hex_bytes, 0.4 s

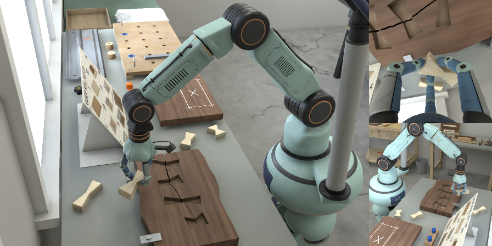R -105 807 848, -1 100 0, -53 -1 -85, 29, tips 0 -21 146, 20 11 146, -20 11 146. Base. Camera 916, 2 58 81, 100 -3 0

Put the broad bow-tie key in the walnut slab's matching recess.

7ED46F8347FF7FDD7FE66800800800800800800800800800800800800
